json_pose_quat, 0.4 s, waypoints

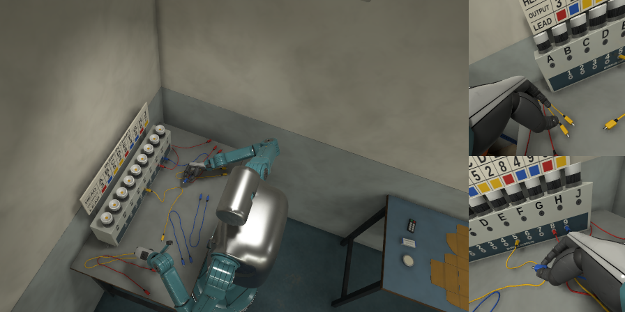R 400 -269 97, 24 77 -59, 90 -41 -15, 0, tips 16 35 124, 16 56 125, 7 44 64. L 416 186 136, 9 -31 -94, -99 -15 -5, 12, tips 15 -28 124, 15 -66 125, 6 -44 74. Base. Camera 76 561 1726, 6 -55 -83, -94 -31 14
{"right": {"position": [0.400, -0.269, 0.097], "rotation": [0.301, -0.767, -0.455, -0.338], "gripper": 0.000, "thumb": [0.016, 0.035, 0.124], "index": [0.016, 0.056, 0.125], "middle": [0.007, 0.044, 0.064]}, "left": {"position": [0.416, 0.186, 0.136], "rotation": [0.089, 0.744, -0.647, 0.140], "gripper": 0.012, "thumb": [0.015, -0.028, 0.124], "index": [0.015, -0.066, 0.125], "middle": [0.006, -0.044, 0.074]}, "base": [0.000, 0.000, 0.000]}

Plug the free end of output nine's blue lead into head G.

{"right": {"position": [0.443, -0.280, 0.131], "rotation": [0.264, -0.847, -0.253, -0.385], "thumb": [0.020, 0.061, 0.113], "index": [0.021, 0.031, 0.113], "middle": [0.007, 0.044, 0.063]}, "left": {"position": [0.416, 0.186, 0.135], "index": [0.015, -0.066, 0.126], "middle": [0.006, -0.043, 0.074]}}
